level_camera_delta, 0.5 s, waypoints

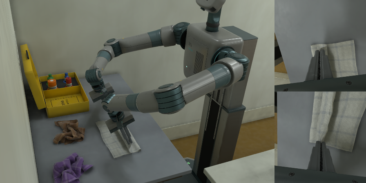R -117 965 1459, 34 93 13, -87 36 -35, 2. L -4 967 1196, 33 93 13, -87 36 -35, 2. Base. Camera 1045, 2 49 87, 100 -4 0

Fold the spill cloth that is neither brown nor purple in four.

R465548486503500494501 L466548486502500493501 B500500500
